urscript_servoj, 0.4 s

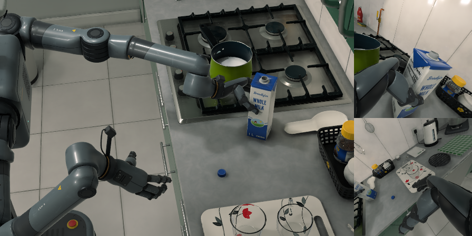R joints -9 57 45 118 -104 85 -104, 469 -377 210, 43 68 -60, 64 -69 -33, 96, tips 17 -13 122, 29 106 124, 6 107 125, -18 107 121. L joints 92 2 -73 16 -145 40 -47, 854 -85 127, 69 -51 -51, -60 -80 -1, 62, tips 17 -7 124, 27 -85 125, 6 -85 124, -16 -84 121. Torso joints 625. Camera 426 -1386 1379, 9 71 -70, 99 -15 -3
servoj([-0.1620, 0.9902, 0.7823, 2.0529, -1.8118, 1.4794, -1.8185]) # right
rq_move(0) # right
set_thumb([0.017, -0.013, 0.122]) # right
set_index([0.029, 0.106, 0.124]) # right
set_middle([0.006, 0.107, 0.125]) # right
set_ring([-0.018, 0.107, 0.121]) # right
servoj([1.6120, 0.0425, -1.2758, 0.2774, -2.5321, 0.7006, -0.8166]) # left
rq_move(90) # left
set_thumb([0.017, -0.007, 0.124]) # left
set_index([0.027, -0.085, 0.125]) # left
set_middle([0.006, -0.085, 0.124]) # left
set_ring([-0.016, -0.084, 0.121]) # left
set_torso([0.625])

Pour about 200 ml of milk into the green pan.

servoj([-0.1645, 0.9886, 0.7867, 2.0573, -1.8107, 1.4811, -1.8178]) # right
servoj([1.6201, 0.1005, -1.2919, 0.3739, -2.5200, 0.7446, -0.7962]) # left
rq_move(130) # left
set_thumb([0.019, -0.034, 0.121]) # left
set_index([0.026, -0.069, 0.123]) # left
set_middle([0.006, -0.078, 0.123]) # left
set_ring([-0.016, -0.080, 0.121]) # left
